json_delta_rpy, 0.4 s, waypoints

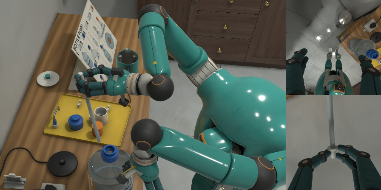R 492 -273 610, 51 -83 -20, 85 52 0, 12, tips 0 -14 145, 12 18 146, -12 12 146. L 507 32 440, 0 0 -100, 0 -100 0, 126, tips 0 75 145, 12 -74 147, -12 -74 147. Base. Camera 872 440 1364, -45 -53 -72, -79 62 4

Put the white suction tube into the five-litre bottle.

{"right": {"position": {"x": -34.4, "y": 59.9, "z": 10.0}, "rotation": {"roll": -7.3, "pitch": -4.2, "yaw": -0.4}, "grip": 0.00, "thumb": {"thumb_x": 0.0, "thumb_y": 20.7, "thumb_z": -10.0}, "index": {"index_x": 0.0, "index_y": -17.0, "index_z": -7.0}, "middle": {"middle_x": 0.0, "middle_y": -17.2, "middle_z": -8.0}}, "left": {"position": {"x": -0.7, "y": 0.1, "z": 2.0}, "rotation": {"roll": 0.0, "pitch": -0.2, "yaw": 0.0}}, "base": {"forward": -0.5, "left": 0.3, "turn_left": 0.0}}
